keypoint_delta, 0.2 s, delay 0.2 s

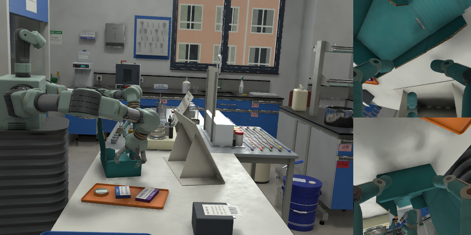R -184 442 1446, -37 81 45, -85 -49 18, 74, tips 0 -45 147, 39 23 146, -39 23 146. L -182 419 1713, 12 90 -41, -8 42 90, 67, tips 0 41 144, 36 -21 144, -36 -21 143. Base. Camera 1389, 1 17 98, 100 -5 0

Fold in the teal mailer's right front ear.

R500500500496497501504502499t500500500i500500500m500500500 L505509536489504489524481484t500505502i505498503m495498503
